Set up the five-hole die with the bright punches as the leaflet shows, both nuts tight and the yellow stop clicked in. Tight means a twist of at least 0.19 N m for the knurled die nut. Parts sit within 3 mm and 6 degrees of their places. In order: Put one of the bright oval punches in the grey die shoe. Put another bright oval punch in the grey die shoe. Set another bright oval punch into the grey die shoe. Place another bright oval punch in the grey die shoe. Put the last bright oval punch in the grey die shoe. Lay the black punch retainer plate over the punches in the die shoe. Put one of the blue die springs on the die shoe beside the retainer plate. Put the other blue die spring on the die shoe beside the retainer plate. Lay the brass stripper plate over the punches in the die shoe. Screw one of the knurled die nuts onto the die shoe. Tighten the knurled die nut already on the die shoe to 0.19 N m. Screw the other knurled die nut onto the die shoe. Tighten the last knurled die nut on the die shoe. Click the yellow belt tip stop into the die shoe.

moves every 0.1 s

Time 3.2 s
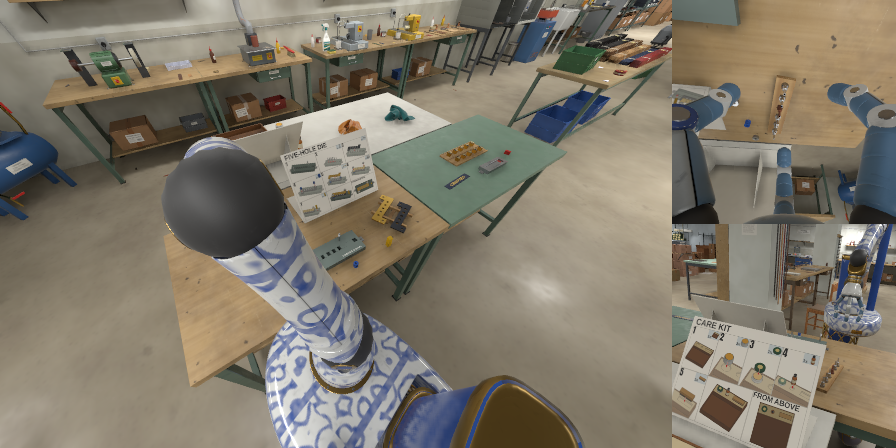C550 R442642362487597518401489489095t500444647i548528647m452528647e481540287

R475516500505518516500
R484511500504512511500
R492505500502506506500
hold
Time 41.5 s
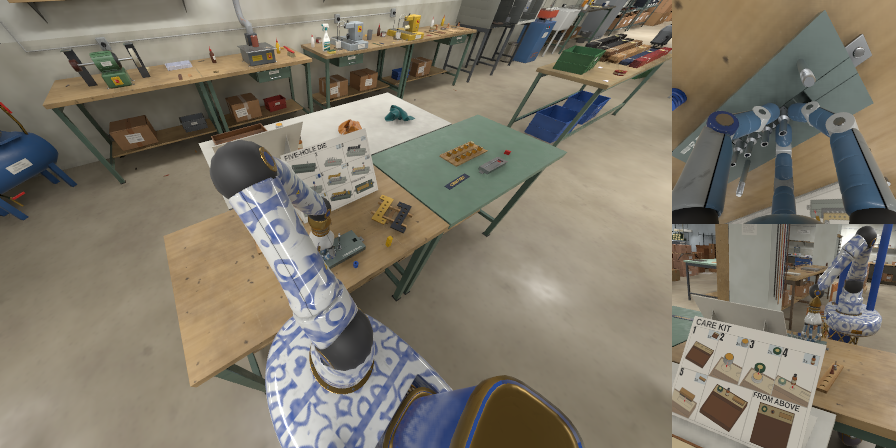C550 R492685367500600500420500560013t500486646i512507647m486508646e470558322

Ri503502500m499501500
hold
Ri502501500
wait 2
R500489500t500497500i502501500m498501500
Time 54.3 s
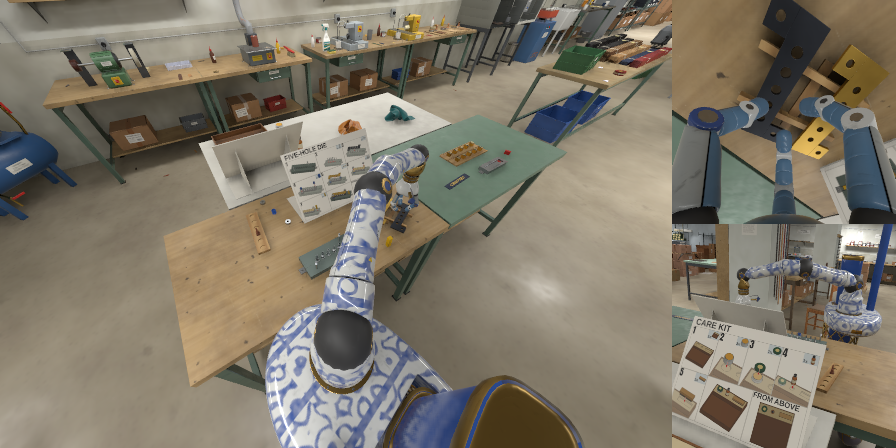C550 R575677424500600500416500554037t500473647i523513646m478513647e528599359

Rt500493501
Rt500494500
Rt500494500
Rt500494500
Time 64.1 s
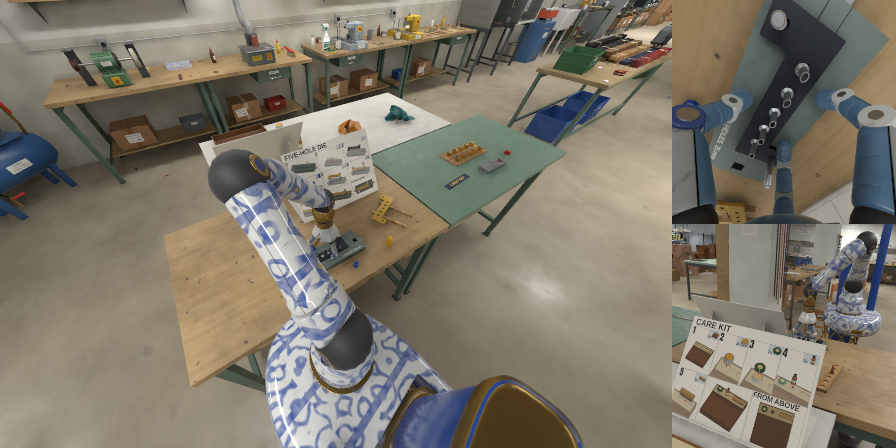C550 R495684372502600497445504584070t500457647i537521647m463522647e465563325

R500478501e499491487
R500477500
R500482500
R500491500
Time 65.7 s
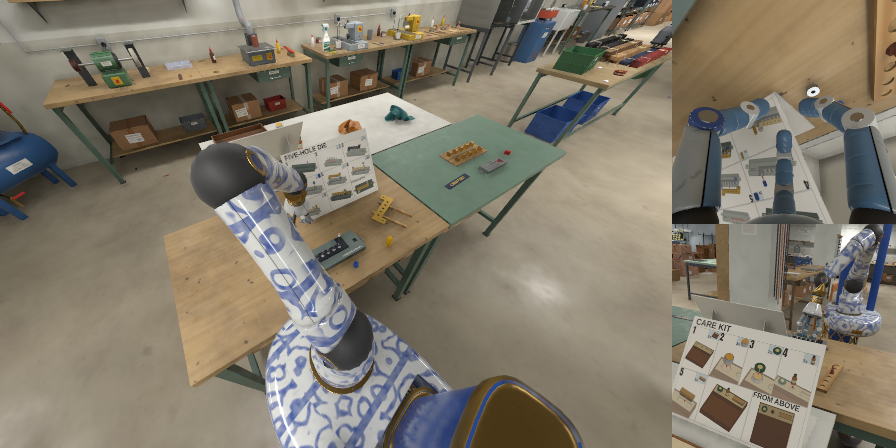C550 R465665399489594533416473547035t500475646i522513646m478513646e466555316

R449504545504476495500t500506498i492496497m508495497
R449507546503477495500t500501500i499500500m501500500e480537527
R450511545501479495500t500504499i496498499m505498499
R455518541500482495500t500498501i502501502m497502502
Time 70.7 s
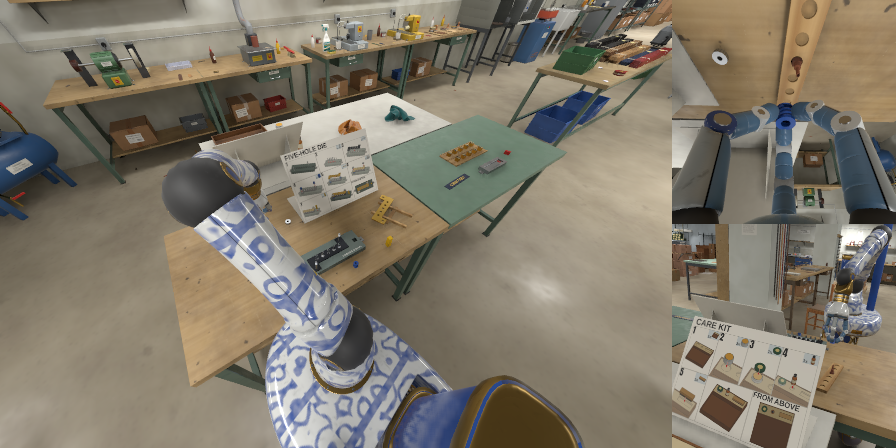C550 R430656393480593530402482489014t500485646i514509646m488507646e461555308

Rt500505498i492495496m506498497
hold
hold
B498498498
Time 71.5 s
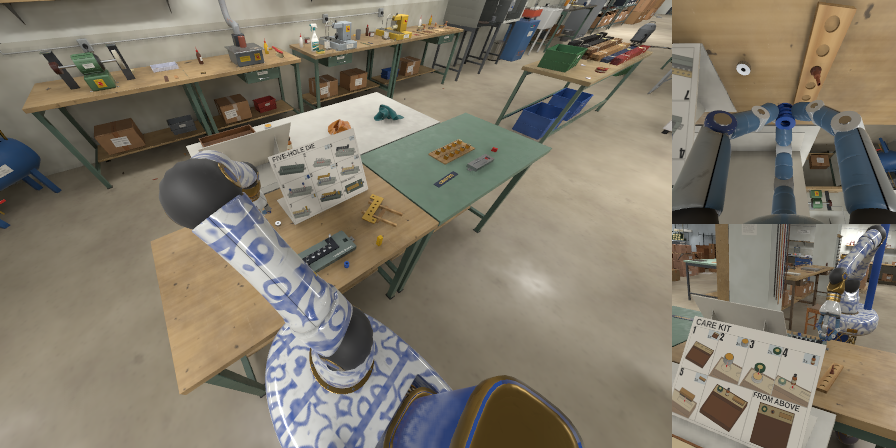C550 R430657393480593530402483489015t500485646i514509646m488507646e461555307

B467469460
B464467458
B464467458
B466469460
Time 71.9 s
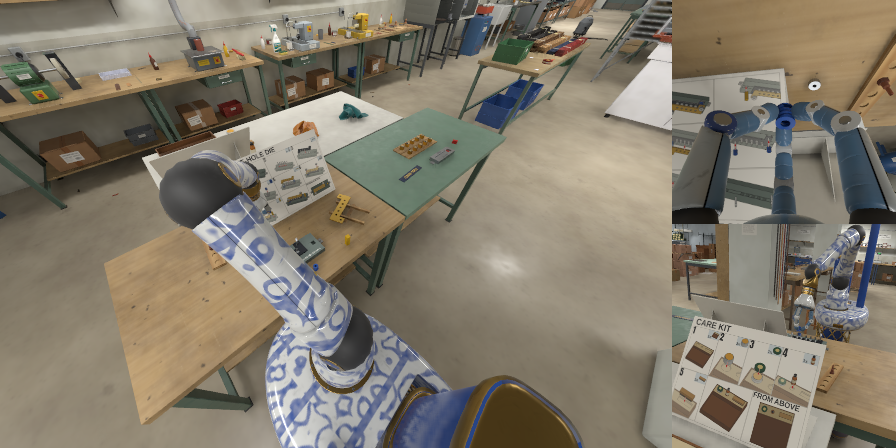C550 R430657393480593530402483489015t500485646i514509646m488507646e460555307

B470473464
B476478471
B484485481
B492492491
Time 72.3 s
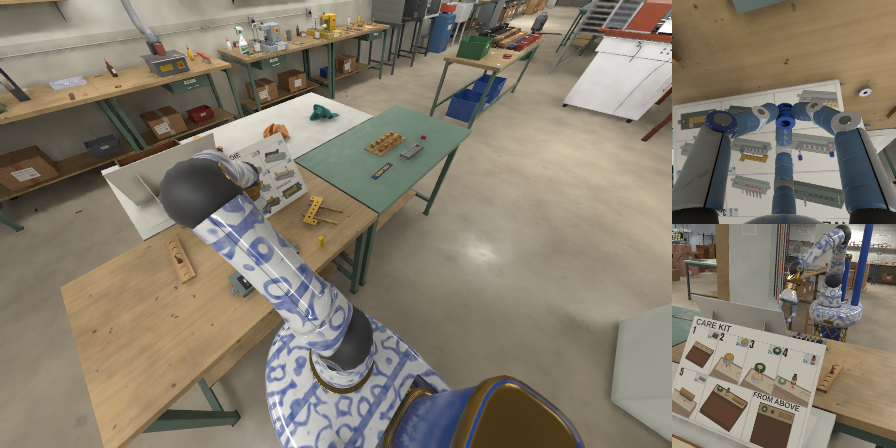C550 R430657392480593529402482489015t500485646i514509646m488507646e460555307

hold
hold
hold
hold
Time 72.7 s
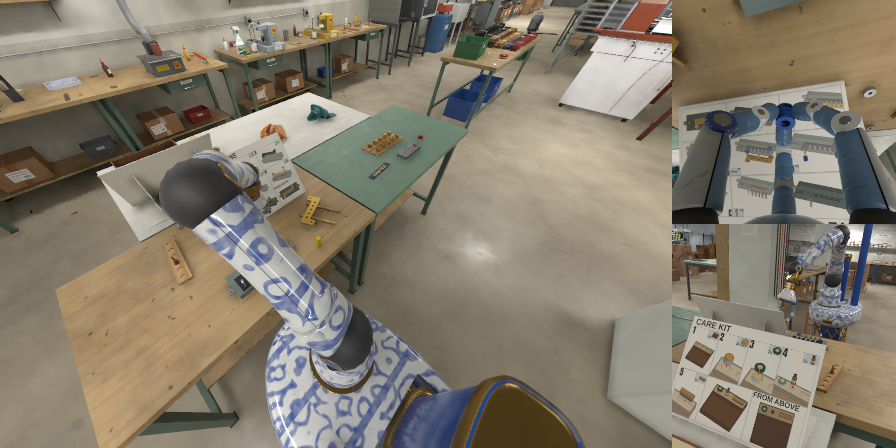C550 R430657393480593530402483489015t500485646i514509646m488507646e460555307

R499493490500499500500i492494496m506498498
R498487478499497500500
R497487460499494499500
R496493447499491499500t500506497i491493495m507497497
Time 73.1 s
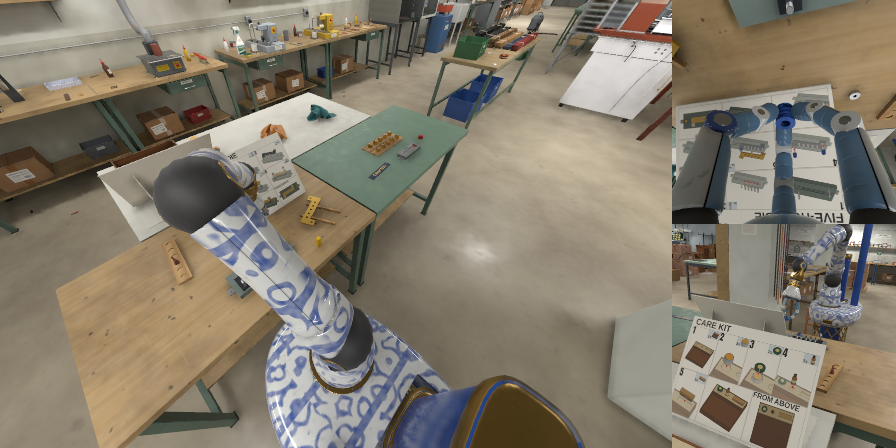C550 R430653387479594529403482486015t500485646i514509646m487507646e464550301

R495500437499488499500t501507496i490493494m509497496
R495505433499487498500t501508497i489492494m510496496
R495511432498486497500t501508497e517487473
R495516435496487497500e511492479
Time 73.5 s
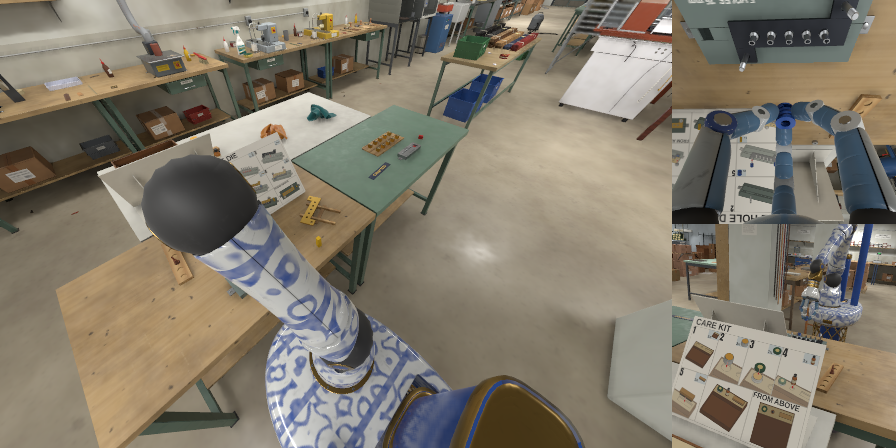C550 R427655357476594523407485468014t500485646i515509646m488507646e473543289

R495524442494488495500t501508496
R496530453493491494500
R498530472495495496500
R499525489497498498500
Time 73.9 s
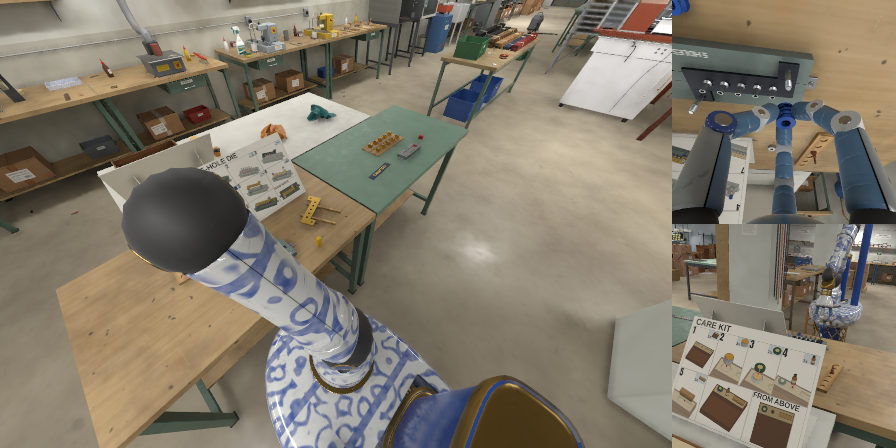C550 R426666337480597514410488457014t500486646i515509646m488507647e471544286

R501515498
hold
Rt501506497i490494495m507497497
Rt501505498i491495496m505498498
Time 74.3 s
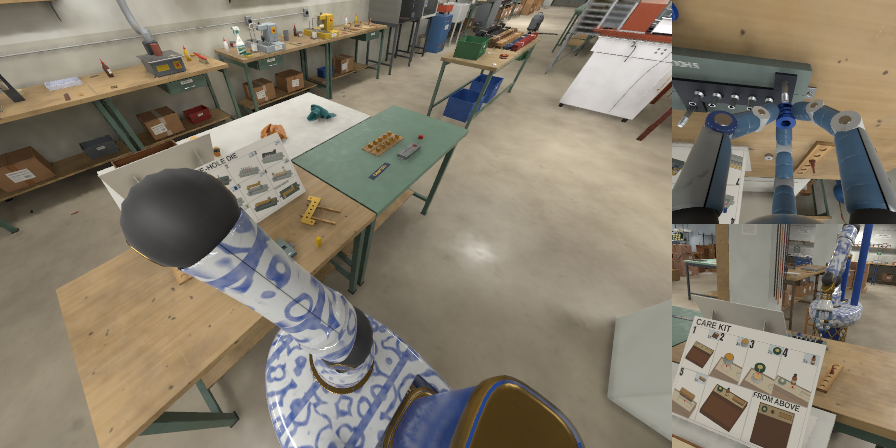C550 R426670337481597513411488457014t500486646i515509646m488507647e468545288

Ri491494495
hold
R500502501499500501500
R499507501
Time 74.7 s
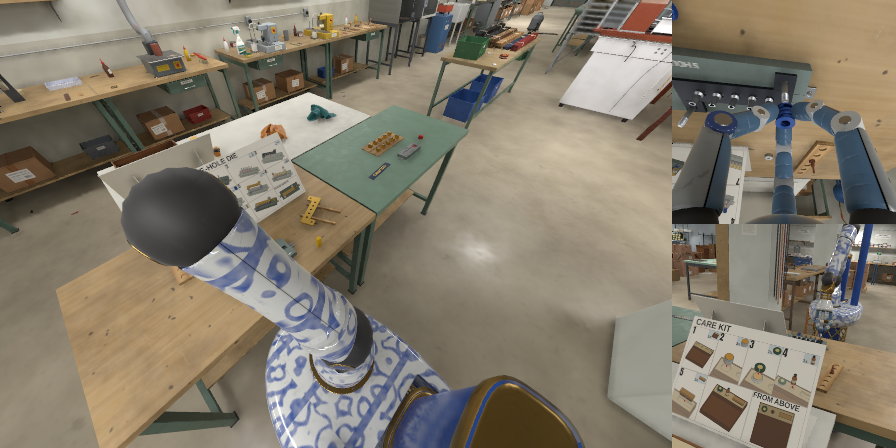C550 R426670337480597512411487457015t500485646i514509646m488507647e468545289

R499510501499500501500
R500510500499500501500
R501506500
hold
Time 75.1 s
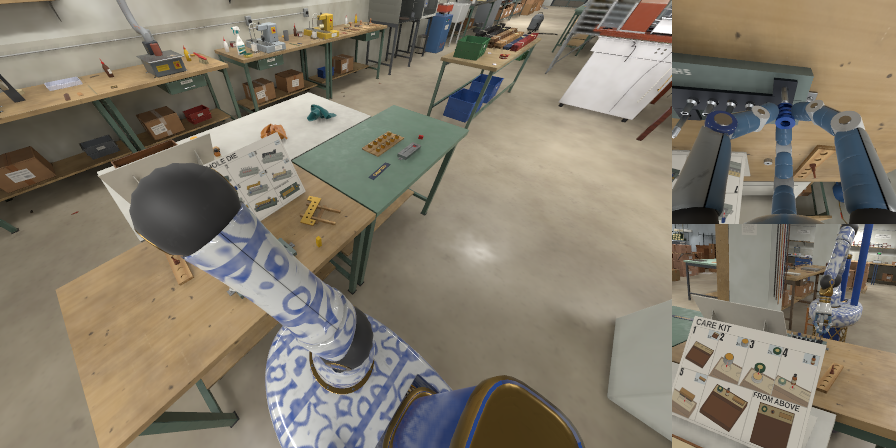C550 R426674337479597511411486457015t500485646i514509646m488507647e467547292

R500500500
hold
R500500500
R500505500
R500513500
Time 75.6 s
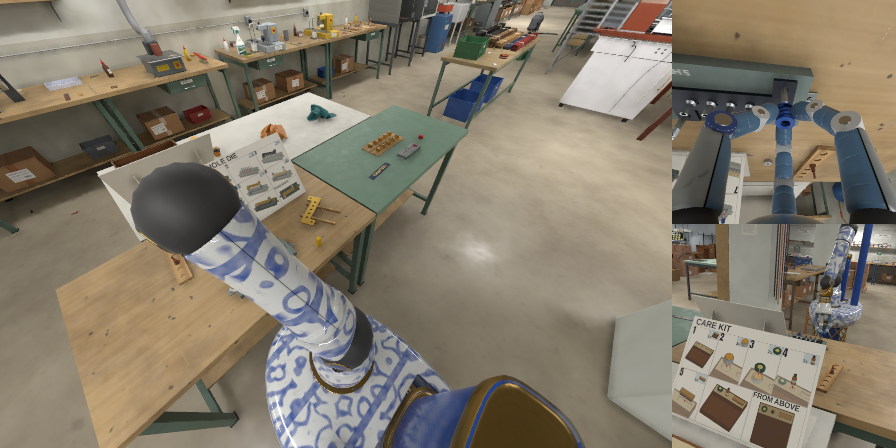C550 R426674337479597511411485457015t500485646i514509646m488507647e466547293

R500518500
R500519500
R501515500t501506497i490493495m507498497
Rt501506497i491494495
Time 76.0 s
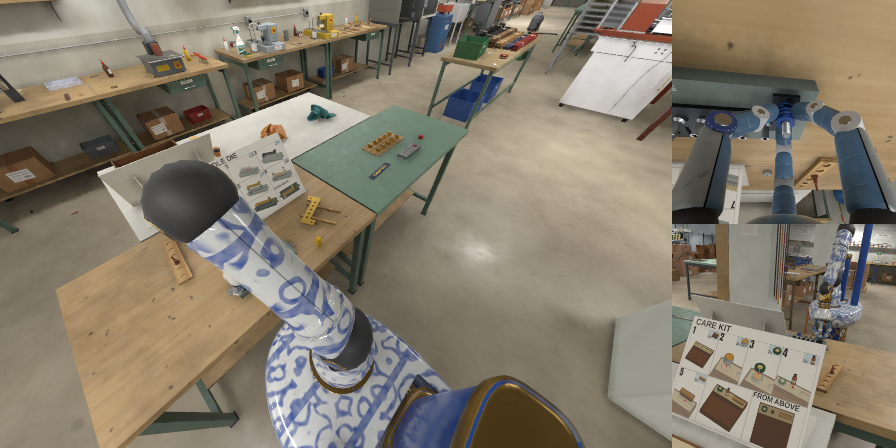C550 R426682337479597511411486457015t500485646i514509646m488507647e463550299

R500501500t501505497m506498497
hold
hold
Rt500503499i495497498m503499499
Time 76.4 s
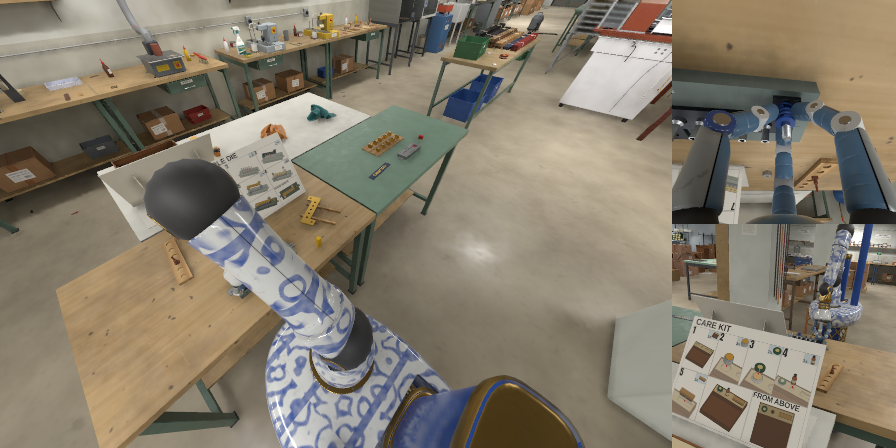C550 R426683337479597511411485457015t500485646i514509646m488507647e463550299

Rt500500501i500500501m500500501
Rt500499500i501501500m499501500
Rt500499500i501501500m499501500
Rt500498499i502501499m498501499
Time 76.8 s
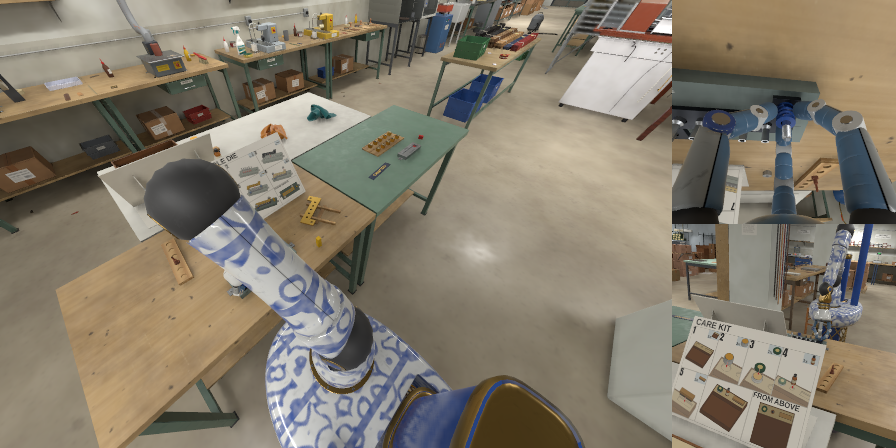C550 R426683337479597511411485457018t500483646i516510647m486508647e463550299

Rt500497500m498502500
Rt500496500i503502500m497502500
Ri502501500m496503500
Rt500498500i501500500
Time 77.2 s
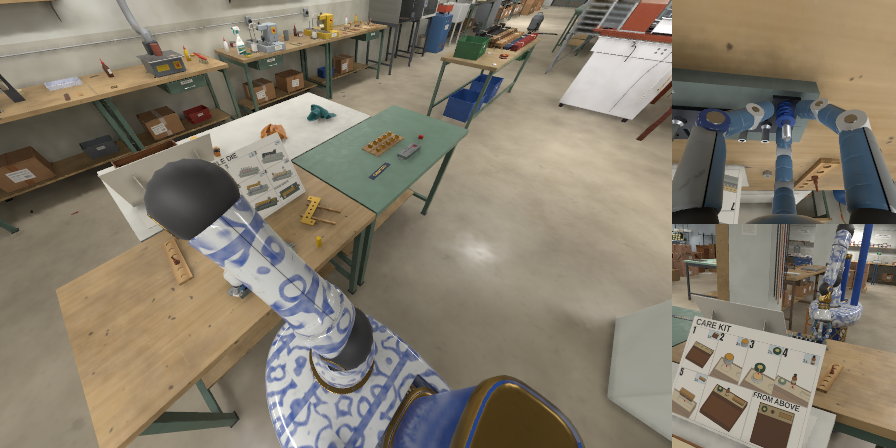C550 R426682337479597511411485457025t500479646i518511646m483510647e463550299

hold
Rt500499500
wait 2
R500489500t500497500i503501500m498501500e502496487
R502477501e507490478
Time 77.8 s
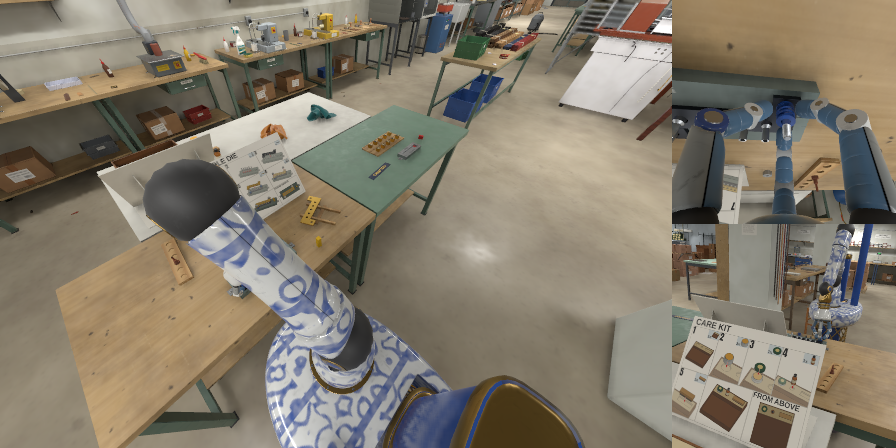C550 R426681337479597511411485457028t500478646i519511646m481511647e464550297

R509471503500505500500m498501500
R519473508500512500500
R532482514498523500500
R543491518496532500500
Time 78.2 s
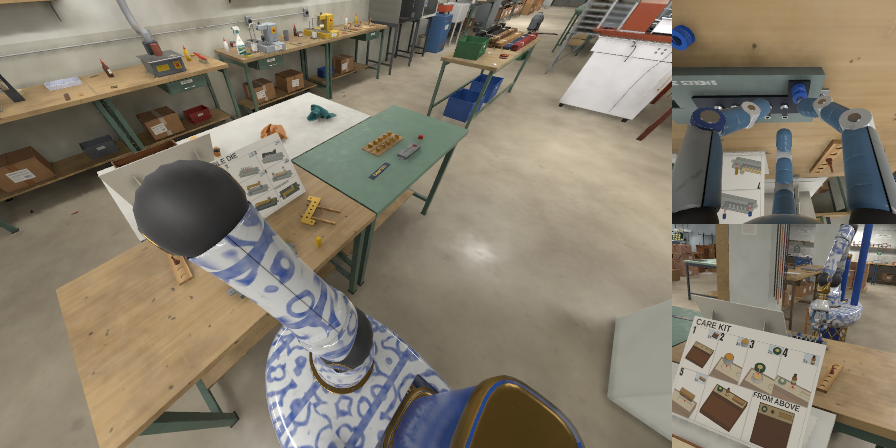C550 R433671340480597513405484473033t500476646i521512646m479512647e470544290

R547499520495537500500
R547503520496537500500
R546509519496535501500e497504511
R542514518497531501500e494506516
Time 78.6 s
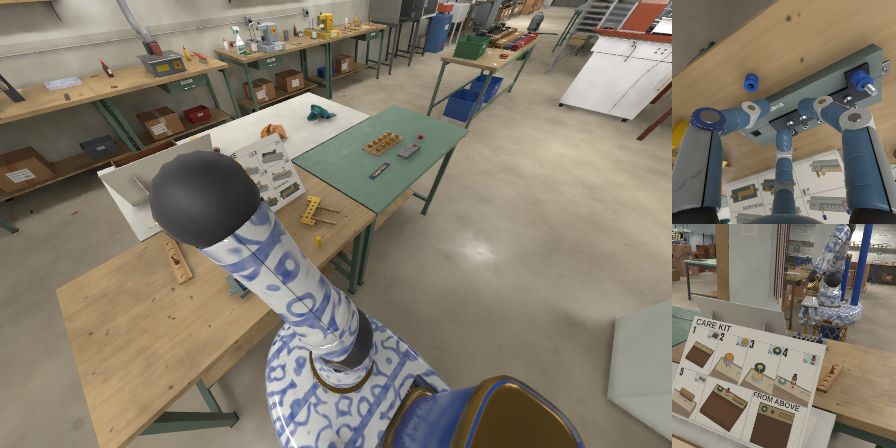C550 R452671348486598515405483524033t500476646i521512646m479512647e473544293

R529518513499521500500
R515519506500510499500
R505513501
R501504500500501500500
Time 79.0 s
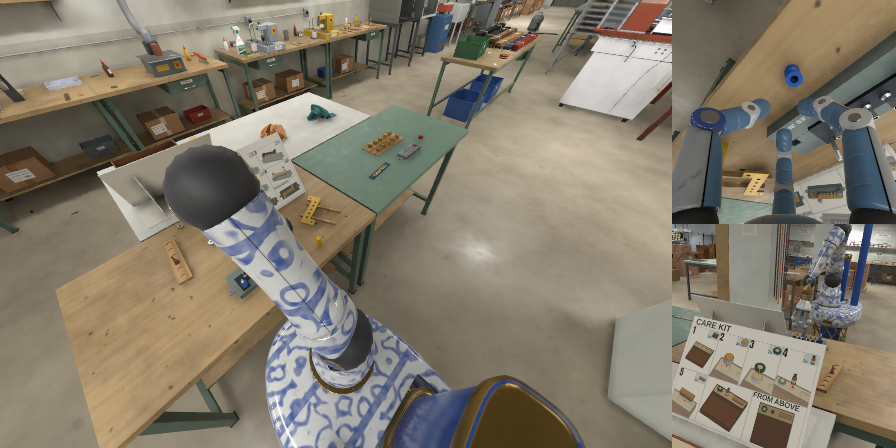C550 R461678352489598516411483543033t500476646i521512646m479512647e470547300

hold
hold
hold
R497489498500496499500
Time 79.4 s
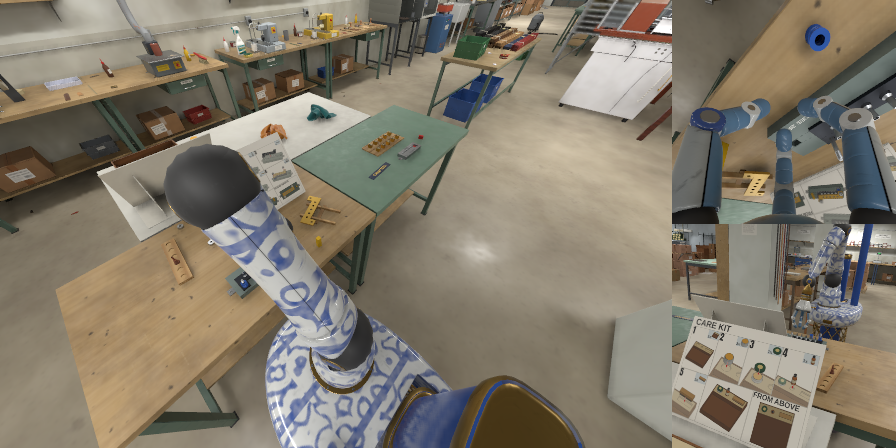C550 R461678352489598516411483543033t500476646i521512646m479512647e471547300

R494477494500491499500
R487469486500485498500
R482469480499481497500
R482478480499484497500
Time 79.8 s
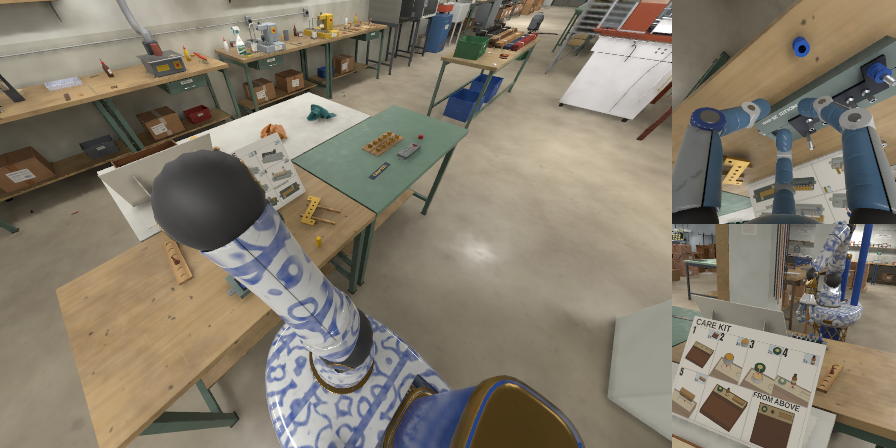C550 R456667347489598514404485526033t500476646i521512646m479512647e476542289

R486488483499489498500
R491496491
R496499497500498500500
hold
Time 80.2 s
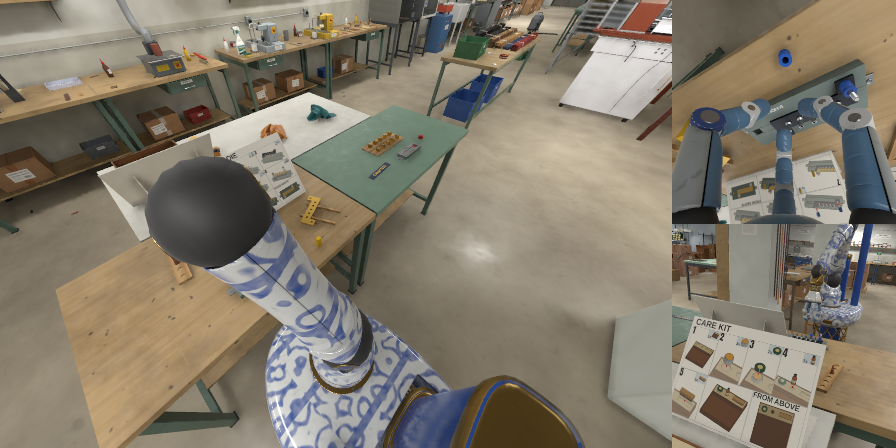C550 R452664342489599512402487516033t500476646i521512646m479512647e478540285

hold
B499499500
B498493500
B495483500
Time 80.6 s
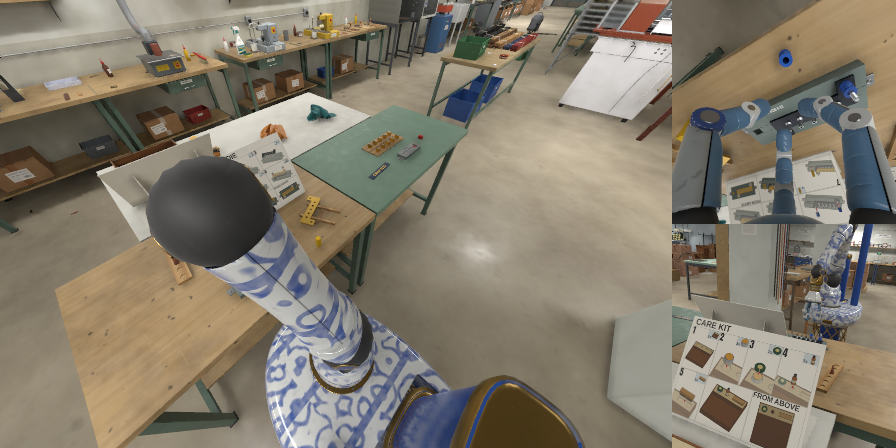C550 R452664342489599512402487516033t500476646i521512646m479512647e479540286

B491473500
B489468500
B491471501
B494480501
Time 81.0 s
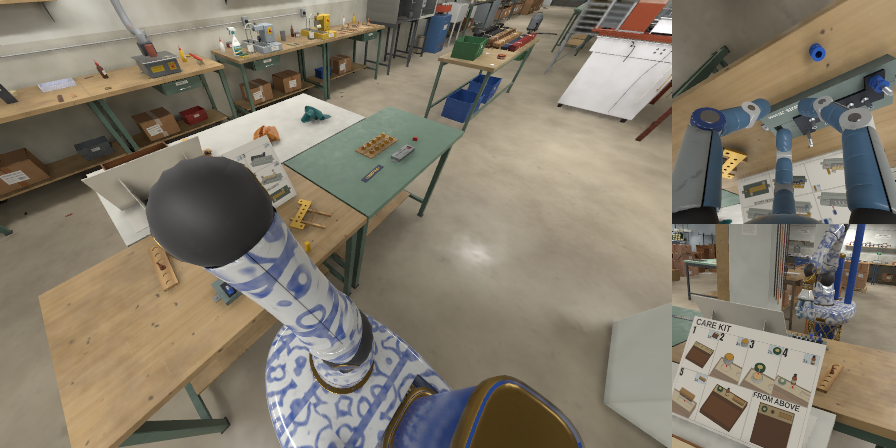C550 R452664342489599512402487516033t500476646i521512646m479512647e478540285

B497491500
hold
hold
hold
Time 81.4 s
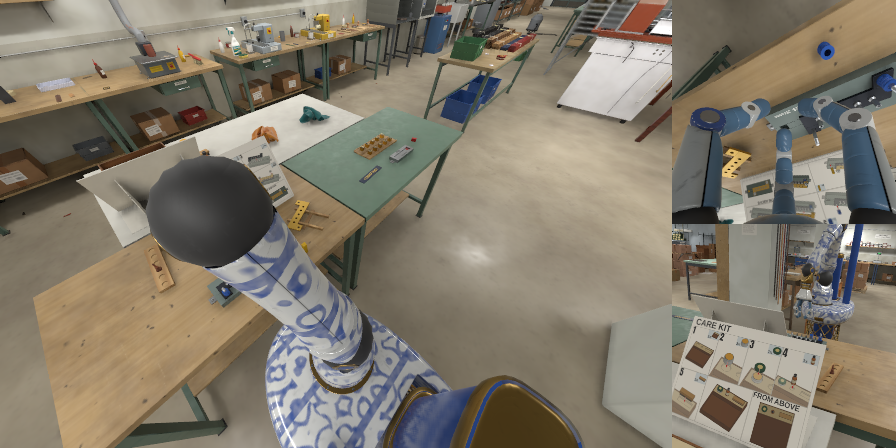C550 R452664342489599512402487516033t500476646i521512646m479512647e478540285

hold
hold
R494499493500496500500
R488500486500492500500
